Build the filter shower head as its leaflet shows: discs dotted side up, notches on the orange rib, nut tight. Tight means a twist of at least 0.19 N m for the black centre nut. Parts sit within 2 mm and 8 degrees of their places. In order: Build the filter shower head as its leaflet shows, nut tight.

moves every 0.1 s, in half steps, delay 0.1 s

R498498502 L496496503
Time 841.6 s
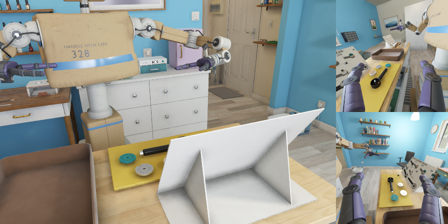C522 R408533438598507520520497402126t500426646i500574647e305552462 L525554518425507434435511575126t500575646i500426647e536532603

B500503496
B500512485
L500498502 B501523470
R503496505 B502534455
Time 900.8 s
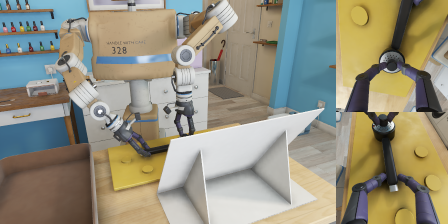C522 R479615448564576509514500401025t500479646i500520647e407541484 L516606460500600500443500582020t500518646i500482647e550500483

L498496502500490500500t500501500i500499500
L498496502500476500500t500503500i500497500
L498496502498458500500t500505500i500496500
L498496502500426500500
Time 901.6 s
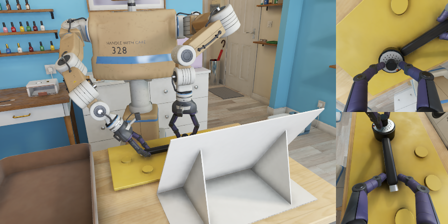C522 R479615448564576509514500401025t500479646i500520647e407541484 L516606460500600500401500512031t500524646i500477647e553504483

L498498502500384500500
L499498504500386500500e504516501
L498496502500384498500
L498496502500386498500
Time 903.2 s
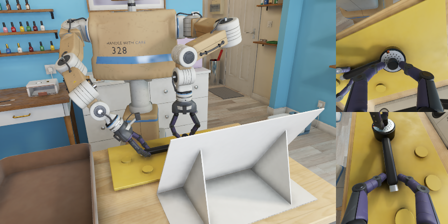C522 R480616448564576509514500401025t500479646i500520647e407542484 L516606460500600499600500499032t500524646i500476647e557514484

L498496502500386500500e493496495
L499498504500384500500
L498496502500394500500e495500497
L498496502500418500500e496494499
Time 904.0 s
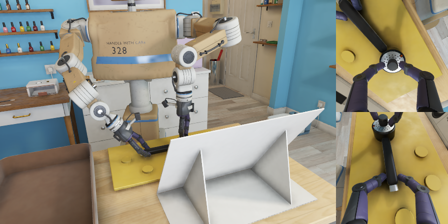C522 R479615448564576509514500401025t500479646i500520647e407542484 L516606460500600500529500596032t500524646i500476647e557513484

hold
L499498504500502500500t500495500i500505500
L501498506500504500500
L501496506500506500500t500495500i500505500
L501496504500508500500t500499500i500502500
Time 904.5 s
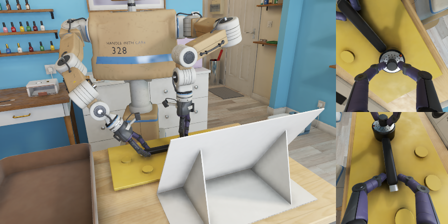C522 R479615448564576509514500401025t500479646i500520647e407542484 L516606460500600500530500595025t500521646i500479647e557514484

L498498502500512500500t500495498i500509497
L498498502500518500500t500490496i500516494
L498496502500536500500t500488495i500520492
L498496502500556500500e491488496
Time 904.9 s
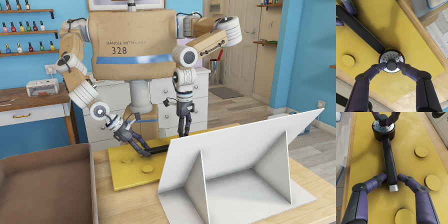C522 R479615448564576509514500401025t500479646i500520647e407542484 L516606460500600500542500591020t500518645i500481646e557513485

L498496502500580500500t500488496
L498496502500598500500t500492498i500513496
L498496502500606500500t500493498i500511496e485478497
L498496502500610500500t500492497i500513496
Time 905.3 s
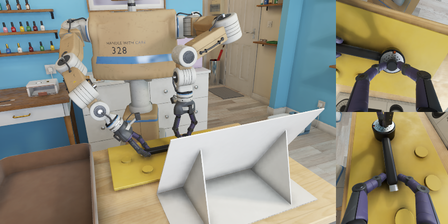C522 R480615448564576509514500401025t500479646i500520647e407542484 L516606460500600501587500549020t500518646i500482646e556511484

L498496502500610500500t500490496i500515494
L498496502500612500500t500489496i500516494
L498496502500610500500t500487495i500518493
L498496502500612500500e485478497
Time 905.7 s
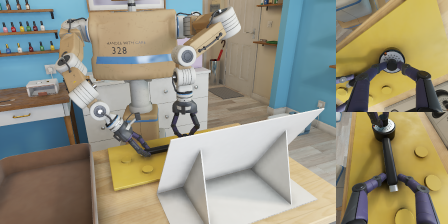C522 R480615448564576509514500401025t500479646i500520647e407542484 L516606460500600500598500480020t500518646i500482646e554506484

L498496502500612500500i500519493
L498496502500612500500e496490499
L498496502500612502500
L498496502500612502500e502506500
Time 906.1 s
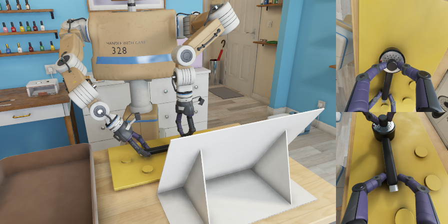C522 R479615448564576509514500401025t500479646i500520647e407542484 L516606460500600500544500410019t500518646i500482646e552503483

L498496502500612500500
L498498502498610500500e496500499
L498496502498610500500e496500499
L498496502500610500500e498504498
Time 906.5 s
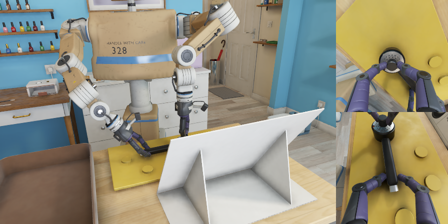C522 R479616448564576509514500401025t500479646i500520647e407542484 L516607460500600500464500407019t500518646i500482647e552502483

L498496502500610500500
L499498504500612500500e496502499
L498496502500610500500e498504498
L498496502500612500500e502504500
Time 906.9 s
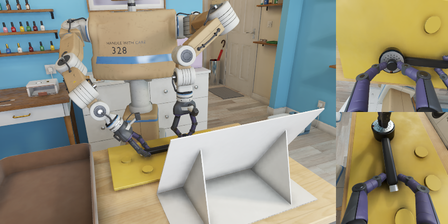C522 R479616447564576509514500401025t500479646i500520647e407542484 L516607460500600500407500463019t500518646i500482647e552502483

L498496502500610500500e504508499
L499496504500612500500
L498496502500610500500
L498496502500606500500
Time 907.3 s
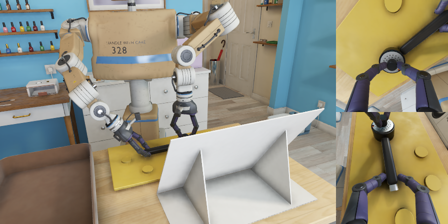C522 R480615448564576509514500401025t500479646i500520647e408541484 L516607460500600500409500542019t500518646i500482647e552502483

L498496502500580500500
L498496502500552502500
L498496502500524502500t500489496i500516494
L498496502500508500500t500493498i500510497
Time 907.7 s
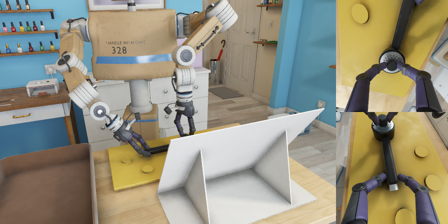C522 R479615448564576509514500401025t500479646i500520647e408541484 L516607460500600500442500582019t500518646i500482647e550500483

Lt500494498i500508497
hold
Lt500495499i500506498
L498496502500496500500t500498499i500502499
L498496502500490500500t500501500i500499500
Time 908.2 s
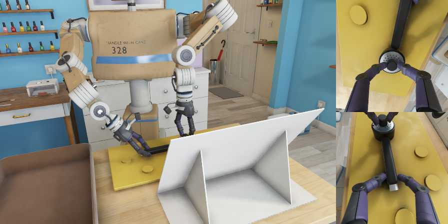C522 R479615448564576509514500401025t500479646i500520647e408541484 L516607460500600500443500582020t500519646i500482647e550499483

L498498502500474500500t500503500i500497500
L498498502500456500500t500505500i500496500
L500498502500428498500t500505500i500495500
L498498502500402498500t500503500i500497500
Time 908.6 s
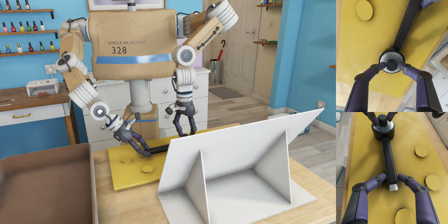C522 R479615448564576509514500401025t500479646i500520647e408541484 L516607460500600500429500570027t500522646i500479647e551501483

L498498502500390500500
L498498502498386500500
L498496502500386498500
L498496502500386498500
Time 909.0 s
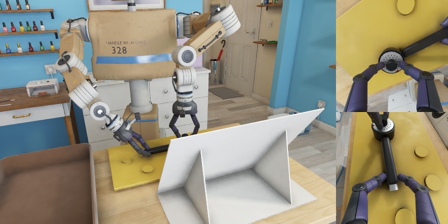C522 R479615448564576509514500401025t500479646i500520647e408541484 L516607460500600500400500501032t500525646i500476647e554505484

L498498502500384500500
L498498502500384500500
L499498504500386498500
L498496502500388498500e500516500
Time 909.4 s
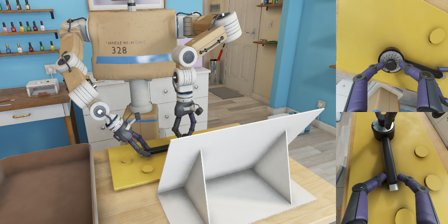C522 R479615448564576509514500401025t500479646i500520647e408541484 L516607460500600500426500433032t500525646i500476647e556510484

L498496502500390500500
L499498504500388500500
L498498502500386498500e496508499
L498498502500386498500e491498496
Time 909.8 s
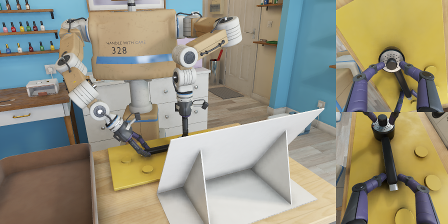C522 R479615448564576509514500401025t500479646i500520647e407542484 L516607460500600500509500400032t500525646i500476647e557514485

L496496503500388500500
L496496503500388500500e498498500
L498498502500388500500
L498496502500386500500e495498497
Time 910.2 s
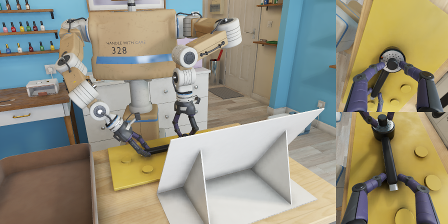C522 R479616448564576509514500401025t500479646i500520647e408541484 L516607460500600500580500440032t500525646i500476647e557514485

L499498504500386500500
L498496502500386498500e493498497
L500498502500386498500e493498497
L498496500500386500500e498496500
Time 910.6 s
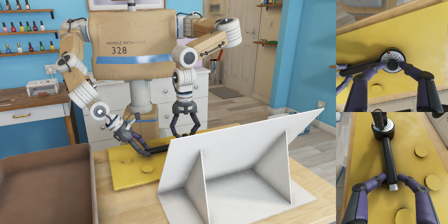C522 R479616448564576509514500401025t500479646i500520647e408541484 L516607460500600500598500520032t500525646i500476647e557514484

L498496502500388500500e495500497
L498496502500392500500
L498498502500418500500
L499498504500448500500e495500497
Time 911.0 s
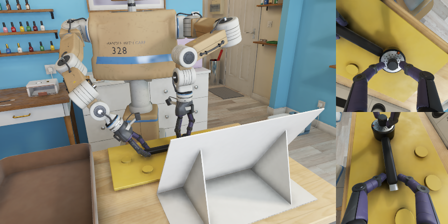C522 R479616448564576509514500401025t500479646i500520647e407542484 L516607460500600500552500586032t500525646i500476647e557514484

L498496502500476500500
L498496502
hold
hold
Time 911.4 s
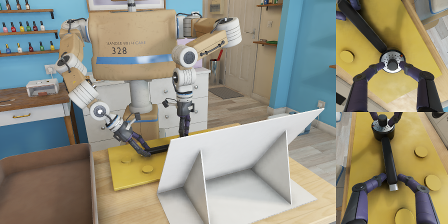C522 R479615448564576509514500401025t500479646i500520647e407542484 L516607460500600501530499595032t500525646i500476647e557514485

L499496504t500495500i500506500
L499496506500502498500
L501496504498506498500t500495500i500506500
L498498502500508500500t500499500i500502499
L498498502500512500500t500496498i500507497
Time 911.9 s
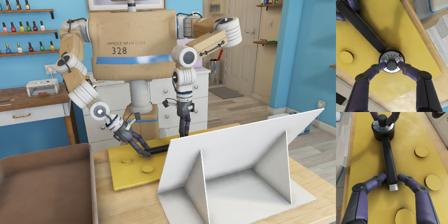C522 R479615448564576509514500401025t500479646i500520647e407542484 L516606460500600500532500595023t500520646i500480647e557514485

L498498502500520500500t500491497i500514495
L498496502500536500500t500487495i500519492
L498496502500556500500
L498496502500578500500i500519493
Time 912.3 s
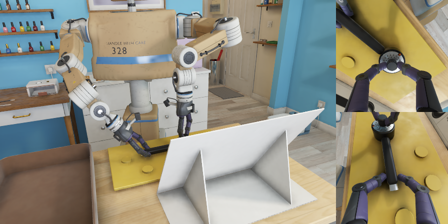C522 R479615448564576509514500401025t500479646i500520647e407542484 L516607460500600500543500590020t500519645i500482646e557513484

L498496502500598500500e489480498
L498496502500608500500
L498496502500610500500i500518493
L498496502500612500500
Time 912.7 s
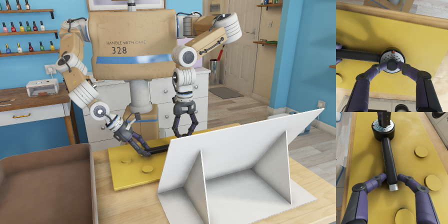C522 R480615448564576509514500401025t500479646i500520647e408541484 L516607460500600500592500540019t500518645i500483646e556510484

L498496502500610500500e489480496
L499496504500608500500
L498496502500610500500
L498496502500610500500e485480497
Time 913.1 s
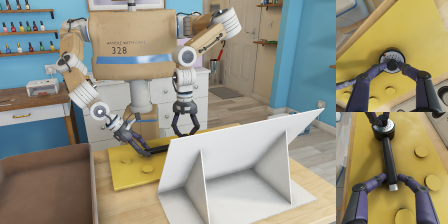C522 R480616448564576509514500401025t500479646i500520647e408542484 L516607460500600500592500460019t500518645i500483646e554506484

L498496502500612500500
L498496502500610500500e491492498
L498496502500610500500
L498496502500610500500e496504499
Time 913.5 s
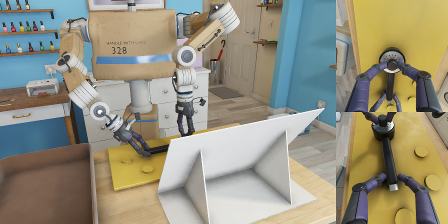C522 R479616448564576509514500401025t500479646i500520647e408541484 L516607460500600500534500406019t500518645i500483646e552503483

L499496504500610500500
L499496504500608500500e502506500
L498496502500610500500
L498498502500610500500e498504498
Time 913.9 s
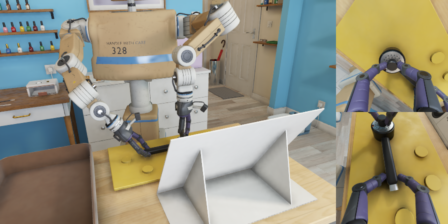C522 R479616447564576509514500401025t500479646i500520647e407542484 L516607461500600500455500411019t500518645i500483646e552502483

L498496502500612500500
L498496502500610500500e502502500
L498496502500612500500e502508500
L498496502500610500500
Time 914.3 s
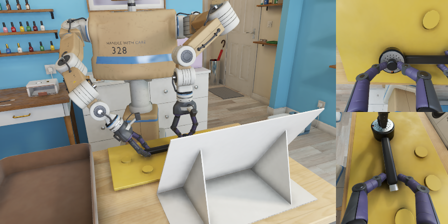C522 R479615447564576509514500401025t500479646i500520647e407542484 L516607460500600500404500471019t500518645i500483646e552502483

L498496502500610500500e498502498
L498496502500612500500
L500496502500606502500
L498496502500582500500
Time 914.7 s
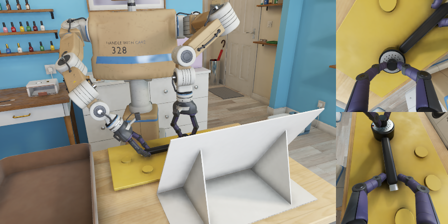C522 R480615448564576509514500401025t500479646i500520647e408541484 L516607460500600500413500550019t500518645i500483646e552502483

L498496502500554500500
L498496502500526500500
hold
hold
